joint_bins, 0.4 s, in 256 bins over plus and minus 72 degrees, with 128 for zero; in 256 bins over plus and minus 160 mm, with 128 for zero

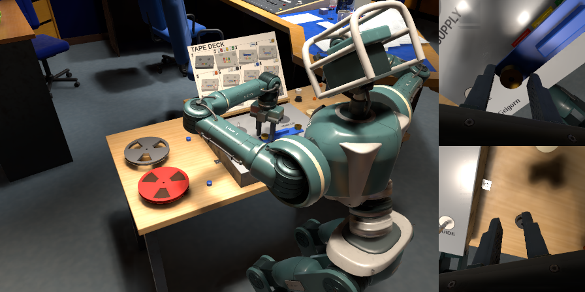R joints 104 85 -85 115 -80 107 17, 349 -401 177, 0 0 -100, 26 -97 0, 26. L joints 100 13 -89 106 -79 91 20, 355 -24 136, 0 0 -100, -96 -29 0, 41. Torso joints 266. Base. Camera -332 768 838, 62 -52 -59, -65 -76 -2

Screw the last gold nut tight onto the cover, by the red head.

128 128 128 128 128 128 128 60 132 128 124 128 131 124 209 96 128 128 128 128
